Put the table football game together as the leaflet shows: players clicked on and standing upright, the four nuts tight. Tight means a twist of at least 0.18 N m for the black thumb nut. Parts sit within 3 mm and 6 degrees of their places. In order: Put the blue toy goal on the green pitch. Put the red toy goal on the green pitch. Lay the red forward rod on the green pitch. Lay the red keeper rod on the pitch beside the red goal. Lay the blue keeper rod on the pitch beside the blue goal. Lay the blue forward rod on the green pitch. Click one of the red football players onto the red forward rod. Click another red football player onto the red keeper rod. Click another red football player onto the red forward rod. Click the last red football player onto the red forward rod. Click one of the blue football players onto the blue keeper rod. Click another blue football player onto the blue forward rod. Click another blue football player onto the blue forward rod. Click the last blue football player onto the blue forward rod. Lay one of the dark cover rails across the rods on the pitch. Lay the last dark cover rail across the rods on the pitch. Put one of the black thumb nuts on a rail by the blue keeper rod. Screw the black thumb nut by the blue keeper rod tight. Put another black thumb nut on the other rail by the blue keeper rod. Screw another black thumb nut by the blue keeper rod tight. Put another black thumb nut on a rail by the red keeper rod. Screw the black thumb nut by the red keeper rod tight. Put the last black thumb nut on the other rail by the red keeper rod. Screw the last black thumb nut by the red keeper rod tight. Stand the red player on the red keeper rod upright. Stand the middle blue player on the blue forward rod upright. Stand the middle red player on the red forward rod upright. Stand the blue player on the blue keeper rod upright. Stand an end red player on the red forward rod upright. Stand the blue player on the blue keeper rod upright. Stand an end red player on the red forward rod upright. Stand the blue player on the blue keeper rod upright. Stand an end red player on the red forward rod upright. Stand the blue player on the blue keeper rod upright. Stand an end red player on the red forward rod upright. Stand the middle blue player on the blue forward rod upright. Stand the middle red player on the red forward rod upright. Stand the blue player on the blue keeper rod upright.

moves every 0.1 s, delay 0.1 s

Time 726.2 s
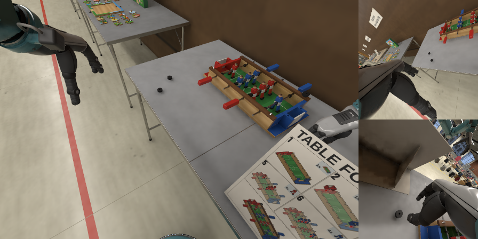C551 R606604317500600501400500494027t515518624i515576625m506543574e633547253 L449555329500600497492497400096t515512623i521394624m504394625e385539285

R500523500
R499535500
R499541500
R500541500500500500500
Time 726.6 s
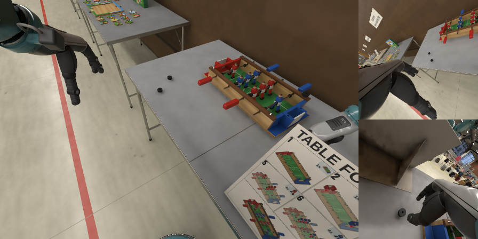C551 R605618317500600500400500494027t515518624i515576625m506543574e631552255 L449555329500600497492497400096t515512623i521394624m504394625e385539285

R500537500
R500529500
R500519500500500500500
R500509500
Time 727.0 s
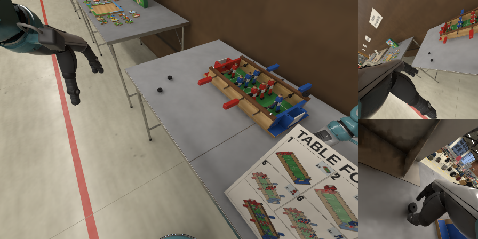C551 R605630317500600500400500494027t515518624i515576625m506543574e628557257 L449555329500600497492497400096t515512623i521394624m504394625e385539285

hold
hold
R500500500
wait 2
Rt501505500i500495500
hold
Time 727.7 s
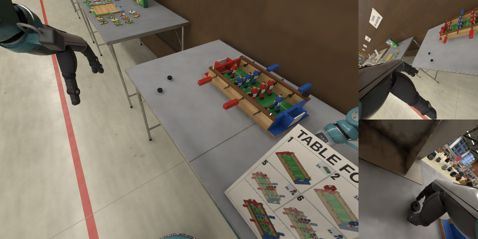C551 R605631317500600500400500494026t515519624i515575625m506543574e628558257 L449555329500600497492497400096t515512623i521394624m504394625e385539285

Rt500505500i500495500
Rt500504500i500495500
Rt500503500i500495500
Rt500503500i500495500
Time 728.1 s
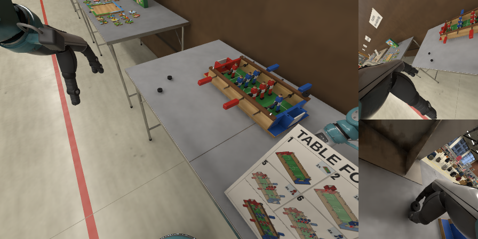C551 R605631317500600500400500494017t515525624i515569626m506543574e628558257 L449555329500600497492497400096t515512623i521394624m504394625e385539285

Rt500503500i500494500
Rt500503500i500494500
Rt500504500i500494500
Rt499500500i500497499
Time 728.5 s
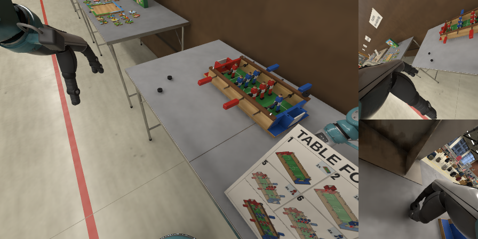C551 R605631317500600500400500494012t515527624i515564626m506543574e628558257 L449555329500600497492497400096t515512623i521394624m504394625e385539285

Rt500506498i501492497m500500499
Rt501513496i502486495m500500497
Rt502518495i503484495
Rm500500497
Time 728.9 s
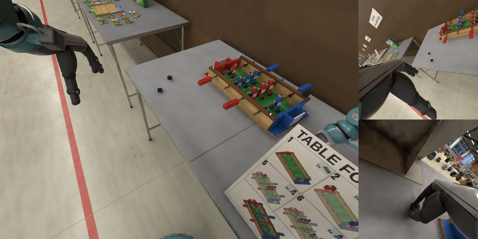C551 R605631317500600500400500494011t515527624i515562625m506543572e628558257 L449555329500600497492497400096t515512623i521394624m504394625e385539285

R499494502m500500497
R498484505500502500500m500500497
R495475514500505500500m500500497
R491470526500509500500e498489513
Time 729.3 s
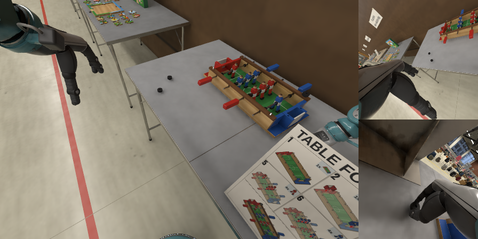C551 R605627319500600500400500496010t515528624i516562625m507543568e628556258 L449555329500600497492497400096t515512623i521394624m504394625e385539285

R487468537500512500500m500500497
R484469543500515500500
R483472544500516500500m500500497
R484474544500515500500
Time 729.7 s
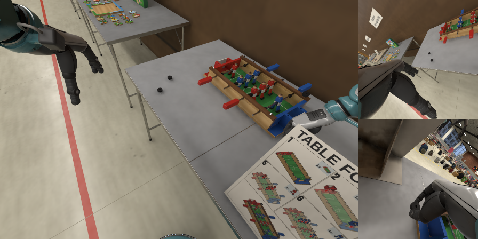C551 R599613335500600500401500515010t515528624i516563625m507543565e624552267 L449555329500600497492497400096t515512623i521394624m504394625e385539285

R485477541500514500500
R487482537500513500500m500501499
R490491529500510500500
R492500521501507500500
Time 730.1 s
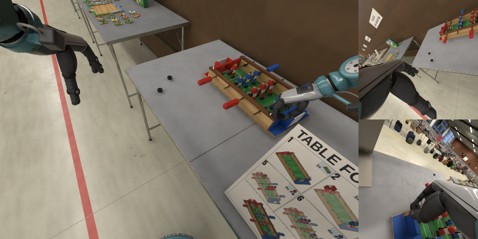C551 R592605352499600499406500535010t515528624i516563625m507544563e617551278 L449555329500600497492497400096t515512623i521394624m504394625e385539285

R495503512501504499500
R498502505
hold
hold
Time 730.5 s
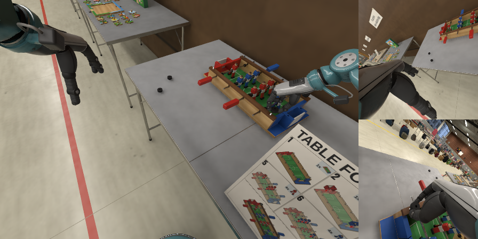C551 R591605356500600500408500539011t515528624i516563625m507544563e615551280 L449555329500600497492497400096t515512623i521394624m504394625e385539285

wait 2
R500503501500501500500
R500505501500501501500
R500505501
Rt503516496
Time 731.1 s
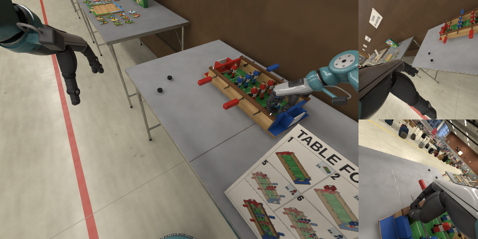C551 R591607356499600500408500539011t515528624i516563625m507544563e614552280 L449555329500600497492497400096t515512623i521394624m504394625e385539285

R500502500
R500503500
R500503500
R500503500
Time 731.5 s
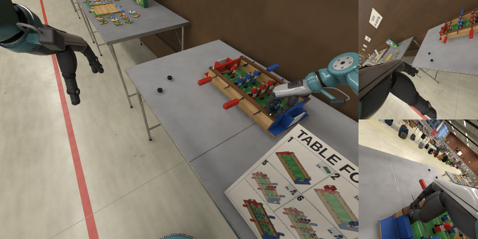C551 R591608356499600500408499539010t517528624i516563625m507544563e614552280 L449555329500600497492497400096t515512623i521394624m504394625e385539285

hold
hold
R500502500
hold
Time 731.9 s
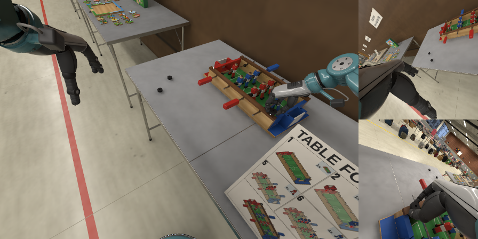C551 R591608356499600500408499539010t517529624i516563625m507544563e614552280 L449555329500600497492497400096t515512623i521394624m504394625e385539285

hold
R500502500500511499500e511497490
R500503500500524499500
R501502500500533500500
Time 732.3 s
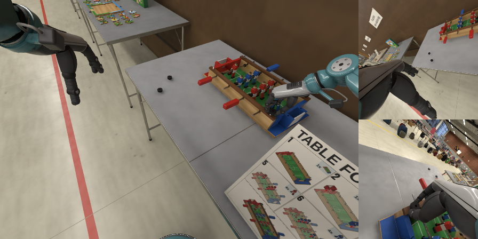C551 R591609356501600500416501554010t517529624i516563626m507544563e618552276 L449555329500600497492497400096t515512623i521394624m504394625e385539285

R502502500500539500500
R502502500500541500500
R501502500501540500500
R501502500501539500500
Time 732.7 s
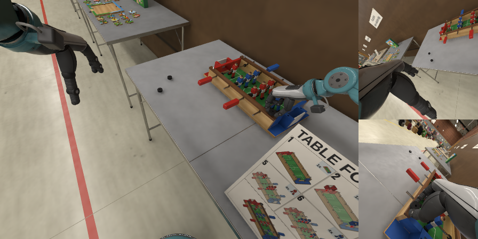C551 R591609356501600499452501588010t517529624i516563626m507544563e625549268 L449555329500600497492497400096t515512623i521394624m504394625e385539285

R501502500500540500500
R501502500500543500500
R501502500500546500500
R502502500500550500500
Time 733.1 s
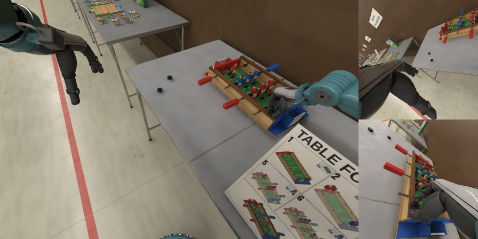C551 R591609356500600499510501600010t517529624i516563626m507544563e624550269 L449555329500600497492497400096t515512623i521394624m504394625e385539285

R502501500500553499500
R501501500500554499500e471509530
R501501500500555499500
R501501499499555499500
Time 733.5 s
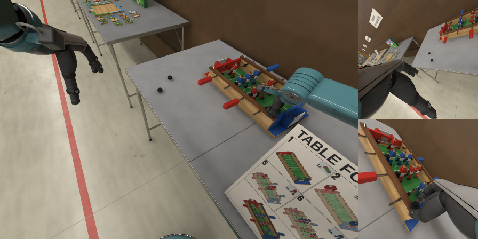C551 R591609356499600500575501566011t517528624i516562625m507544563e613555280 L449555329500600497492497400096t515512623i521394624m504394625e385539285

R501502499499555499500
R501501499499554499500
R500501499499548499500e457499525
R500501499499529499500
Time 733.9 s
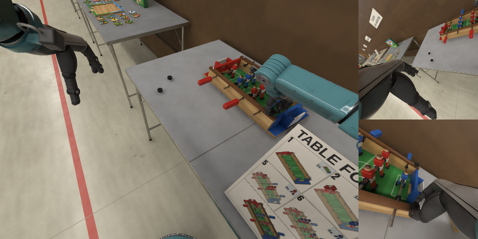C551 R592609356499600500600501494011t516528624i516562625m507544563e595557292 L449555329500600497492497400096t515512623i521394624m504394625e385539285

hold
R501501499
hold
Rt501515496i501487496
